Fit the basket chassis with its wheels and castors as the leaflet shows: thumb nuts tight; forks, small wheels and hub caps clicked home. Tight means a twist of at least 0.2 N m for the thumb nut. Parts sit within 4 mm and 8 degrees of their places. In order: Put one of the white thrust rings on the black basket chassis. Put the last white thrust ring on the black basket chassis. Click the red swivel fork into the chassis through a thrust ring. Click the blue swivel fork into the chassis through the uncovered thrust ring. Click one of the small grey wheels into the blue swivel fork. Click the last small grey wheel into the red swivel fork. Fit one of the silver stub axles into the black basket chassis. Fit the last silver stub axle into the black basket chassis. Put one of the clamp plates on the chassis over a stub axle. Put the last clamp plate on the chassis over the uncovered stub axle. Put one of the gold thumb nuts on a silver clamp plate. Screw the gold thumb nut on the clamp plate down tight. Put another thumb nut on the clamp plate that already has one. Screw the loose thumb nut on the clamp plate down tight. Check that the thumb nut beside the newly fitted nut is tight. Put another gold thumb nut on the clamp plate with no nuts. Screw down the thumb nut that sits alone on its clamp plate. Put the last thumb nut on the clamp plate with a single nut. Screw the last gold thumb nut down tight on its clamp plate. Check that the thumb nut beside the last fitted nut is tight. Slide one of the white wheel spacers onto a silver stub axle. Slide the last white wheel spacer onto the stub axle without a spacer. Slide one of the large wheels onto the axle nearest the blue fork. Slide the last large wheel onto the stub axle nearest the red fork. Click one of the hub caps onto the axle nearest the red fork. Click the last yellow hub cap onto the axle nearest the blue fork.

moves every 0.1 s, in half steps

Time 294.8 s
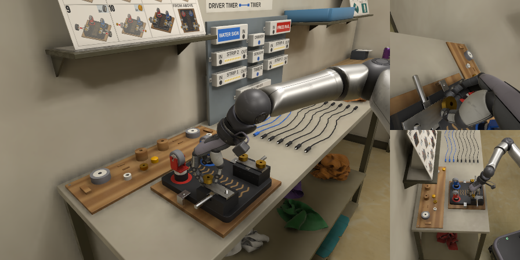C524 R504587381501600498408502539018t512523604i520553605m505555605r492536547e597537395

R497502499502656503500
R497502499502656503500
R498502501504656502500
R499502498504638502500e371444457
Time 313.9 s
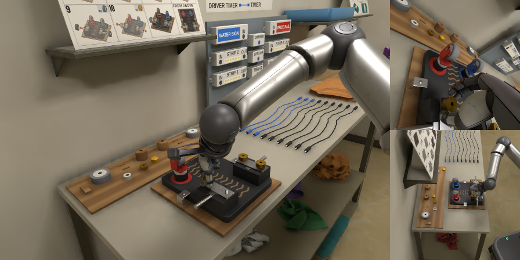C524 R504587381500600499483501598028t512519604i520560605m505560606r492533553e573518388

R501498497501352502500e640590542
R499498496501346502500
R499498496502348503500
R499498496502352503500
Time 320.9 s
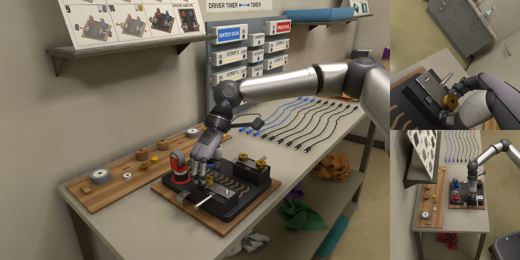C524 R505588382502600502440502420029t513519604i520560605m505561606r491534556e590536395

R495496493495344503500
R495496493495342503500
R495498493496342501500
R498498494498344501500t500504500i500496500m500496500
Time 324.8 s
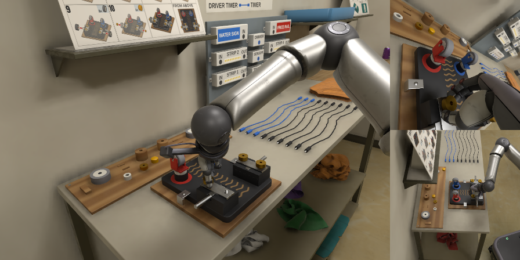C524 R504588381500600500508500600021t509522604i520555605m505555605r491536547e567517386

Rt501497500i500504500m500504500
Rt502495500i500505500m500505500r500499502
Rt503495500i500504500m500505500r500499504
R501500497i500503500r500498505
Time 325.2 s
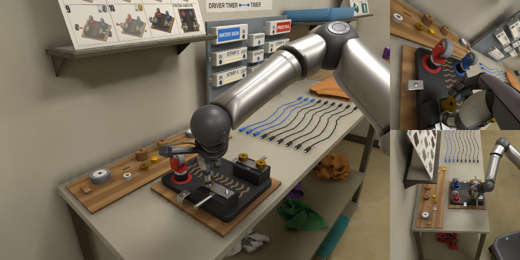C524 R504587381500600500508500600031t511517604i520560605m505561605r491535549e567517386

Ri500502500r500499505
Rr500499504
R499498498500478500500r500500503
R498498497500436500500
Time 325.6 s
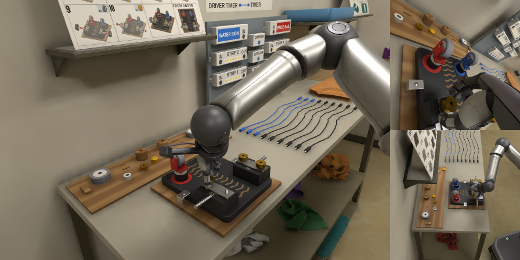C524 R504587381500600500508500600034t512516604i520562605m505562605r491534554e567517386

R498496497500394500500e593536533
R499496496500366500500
R501496494500352500500
R501498494501348502500
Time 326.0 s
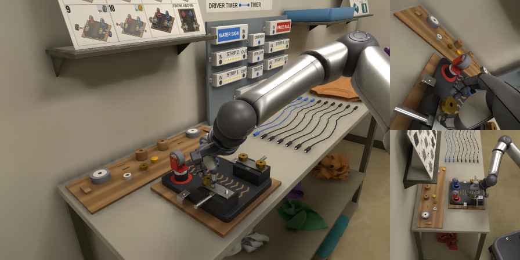C524 R504587381501600499447502585034t512516604i520562605m505562605r491534555e583524392

R501498494501348502500
R501498494502352503500
R501498497502356503500
R502498499501360504500
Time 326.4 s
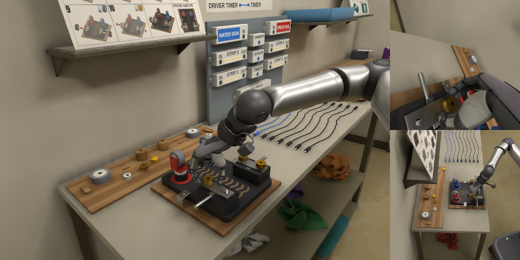C524 R504587380502600499402502521034t512516604i520562605m505562605r491534555e599538395

R500496500501362504500
R499496503501362504500e472488505
R498496501499362506500
R498496501498358504500
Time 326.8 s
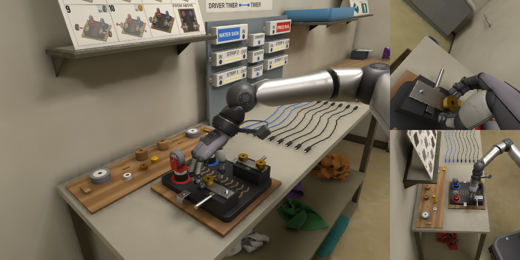C524 R505588381502600501414502450034t512516604i520562605m505562605r491534555e596539395

R496496498498354504500
R495494496496380505500
R495496493496422505500
hold
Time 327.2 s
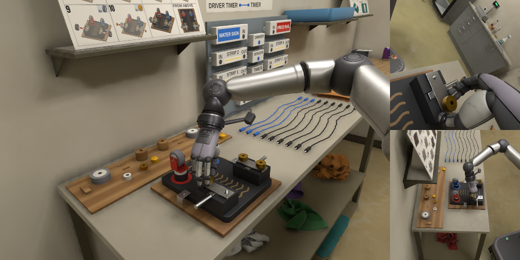C524 R504587381500600500462500407034t512516604i520562605m505562605r491534555e583533395

hold
hold
hold
R499496498502500499500
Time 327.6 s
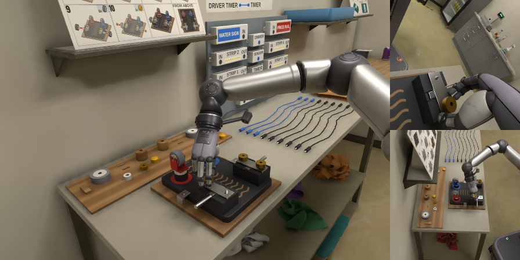C524 R504587381500600500468499405034t512516604i520562605m505562605r491534555e581533395

Rt500503500i500497500m500497500
Rt500509500i500496500m500496500
Rt500504500i500496500
R501498497t500503500i500496500m500496500
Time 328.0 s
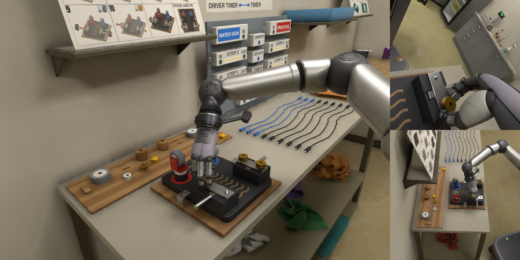C524 R504587381500600500468500405025t512521604i520559605m505559605r491534555e581533395

Rt500503500i500496500m500496500
Ri500496500m500496500
hold
Ri500499500m500499500
Rt501509498i499497499m500496499r500500498
Rt502515495i499495498m500494497
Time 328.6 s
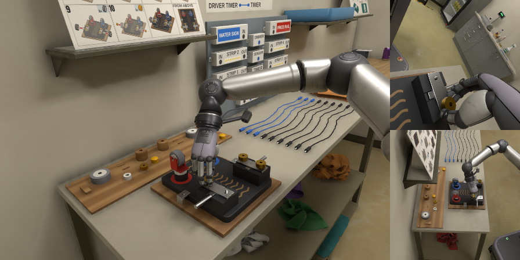C524 R504587381500600500468500405020t512523604i520555605m505556605r491534555e581533395

R501498497500506500500i499494498m499493497r500500498
R501498497502538499500t501515495i499493498m499492497r500500498
R499498496502578499500t501514496r500500498e567522503
R499498496500608500500r500500498
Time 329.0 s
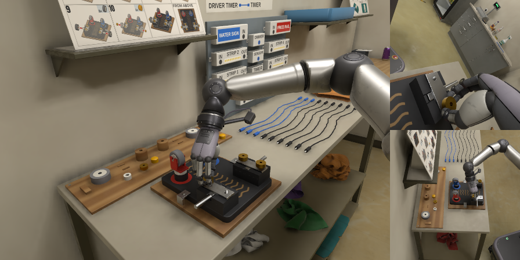C524 R505587381501600501454501411018t511524604i520553605m505556605r491534552e585533395

R498498497499624503500t503514496m500491497r500500498
R496498498499628503500
R495498496499630503500t507514496m500490496r500501498
R495498496499630503500e541528496
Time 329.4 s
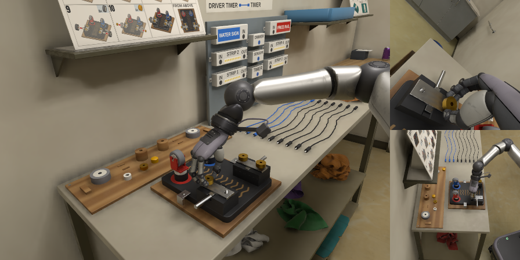C524 R505587380502600501409502459017t508525603i521553605m505557605r491534550e598539395

R493498497501628504500
R494496499501610504500t511514496r500501498e500500500
R495496496501590504500
R497496495501572504500t514514496m499491497
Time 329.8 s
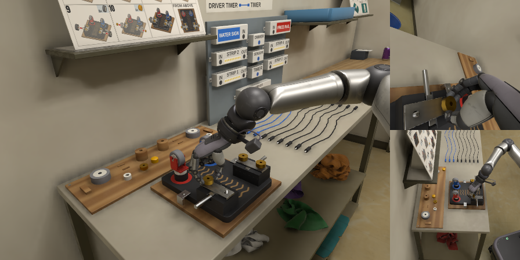C524 R504587381501600500402501518017t505525603i520553605m506556605r491536548e599540395

R498496497501562502500
R498496497501558502500t516515496
R496496498502558499500
R497498499500558500500
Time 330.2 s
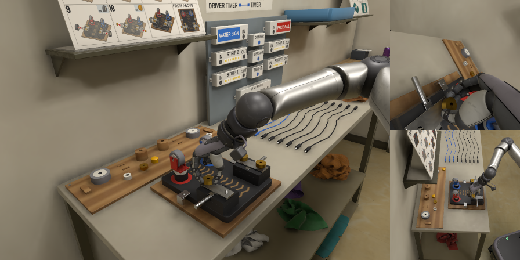C524 R504587380501600500411500545018t511524604i520552604m505556605r491536547e595534394

R498498501500558500500
R498498501500558500500t505515496m500489496
R502498503501556502500t499512496e453464491
R502498503502556499500t494510497i499496499m500491497
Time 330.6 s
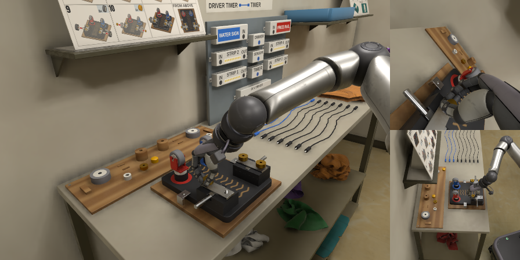C524 R503587380500600500431500572009t521531602i519549604m506555605r491536547e588527393

R504498502502556499500m499491497
R506498501502556499500t495509497
R507498503502556499500t497511496m499490497
R508500504500556500500
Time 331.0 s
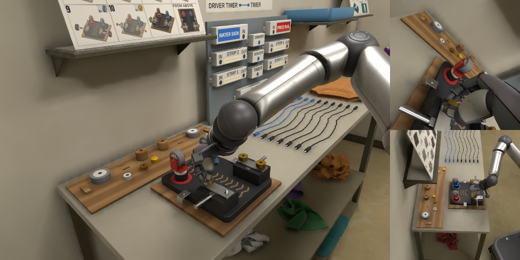C524 R502587380500600500454500589010t517530603i519548604m505556606r491536547e580521391

R508500504499558498500e451480485
R508500504499558498500e451484485
R509500503501558497500t501513496e451486485
R509500503501558497500e453488484
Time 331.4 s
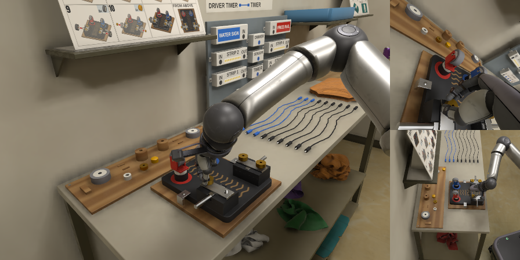C524 R502587380499600500482500598011t515528604i519547603m506556606r491536547e572518388

R511500502501554497500t503515494i500500501
R510500500501540497500
Rt496509497i500497500m499489496
R514500495499512498500i500497499
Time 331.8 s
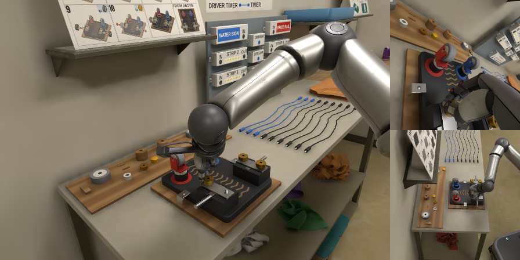C524 R502587381499600501505499600004t519535602i519547604m506555606r491536547e567517386

hold
hold
hold
Rt497506498m498492497
Rt499502499i500499500m499497499
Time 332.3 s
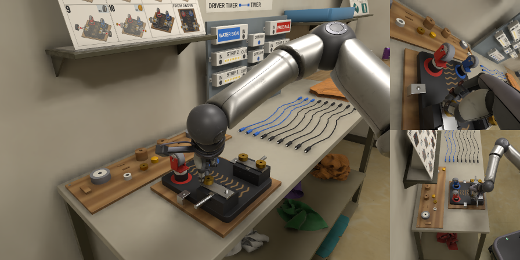C524 R502587381499600501507499600003t519535602i519546604m507555606r491536547e566517386

Rt500499500i500501500m500501500
Rt499498500i500502500m500502500
Rt498497500i500503500m500502499
Rt498495500i500504500m500503499
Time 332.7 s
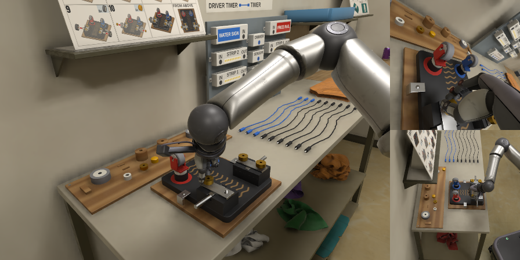C524 R502587381499600500507500600009t521532602i520548604m507559606r491536547e567517386

Rt494485502i500514501m499508499r500499504
Rt492482502i500518501m499506500
Rt492484502i499518501m499502500r500499505
Rt495493500i500506500r500499504
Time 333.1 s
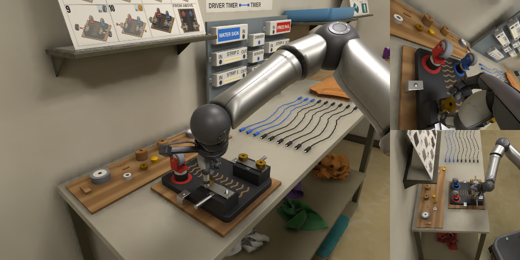C524 R504587381500600500508500600039t513515605i520566605m506564606r491534552e567517386

R499498498501494497500t499499500i500499500r500499504
R501498497500458500500t500502500i500496501
R501498497500418500500i500497500
R502498496500384500500m499499500e606544539
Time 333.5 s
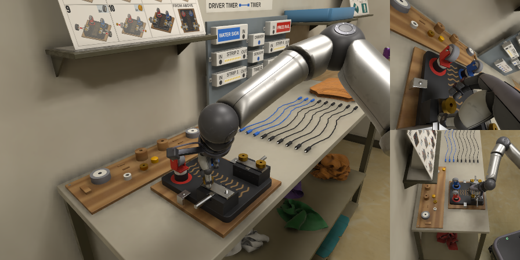C524 R503587381500600500491500600036t512515605i520563606m506563606r491534555e571518387

R504498495500368500500
R504498495500362500500
R501498494501368502500
R499498496504402502500
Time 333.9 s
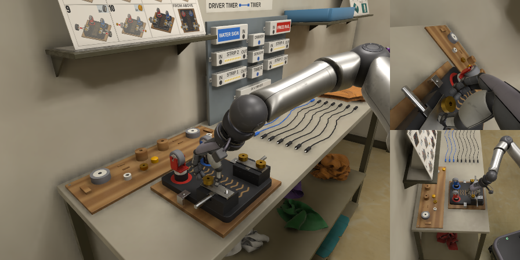C524 R504587381501600499423501564035t512516605i520563605m505563606r491534555e590528393

R499498496504442502500
hold
hold
hold
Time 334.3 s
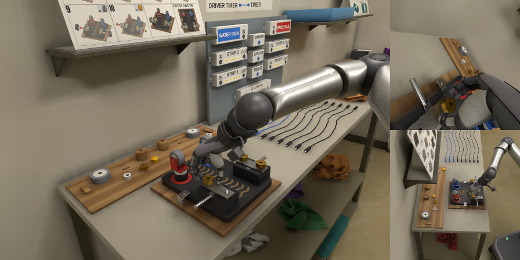C524 R504587380500600501413500549035t512516605i520563605m505563606r491534555e595534394

hold
R500500500497500499500
Rt500504500i500497501m500495500
Rt500505500i500491501m500494500
R499500498t500505500i500495500m500494500
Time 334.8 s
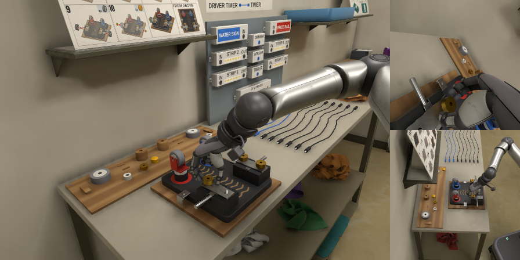C524 R504587381500600500413501549029t512518605i520560606m505559606r491534555e596534394

Rt500505500i500494500m500495500
Rt500505500
Rt500502499i500498499m500498499
Rt501506498i499496498m500496498r500500499
Rt501510497i499495498m500494497r500500497
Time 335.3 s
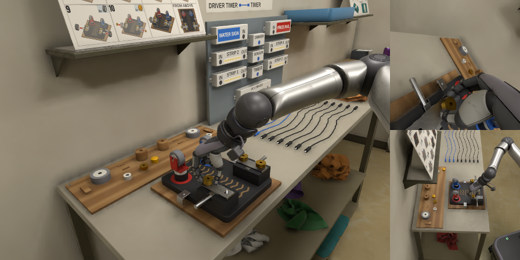C524 R504587381500600499413501549022t512522605i520555605m505556606r491534555e595534394

R499498498500502500500i499495499
R499498498500516500500t501510498i499495499
R499498498500530500500r500500498
R499498498500544500500r500500498
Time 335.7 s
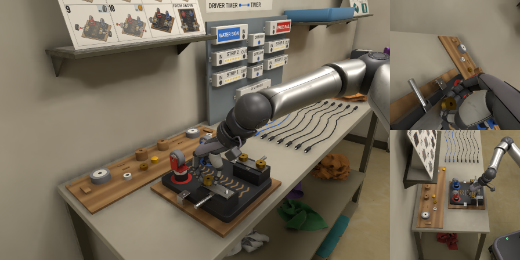C524 R504587381500600499416501554020t512523604i520554605m505555605r491534552e594533394

R499498498500550500500r500500498e462468494
R499498498500552500500
R499498498500552500500i500496499m500494498r500501498
R500498500500552500500
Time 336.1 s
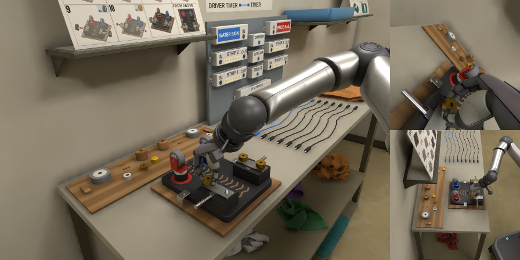C524 R503587380500600499434501575018t511523604i520553605m505555605r491534550e588527393

R500498500502552499500t503511497m500493498r500501498
R500498500502552499500t504513496i499496498m499492497
R499498498502554499500t505514496i499495499m499491497r500501499
R500498500500554500500i499496499r500501499
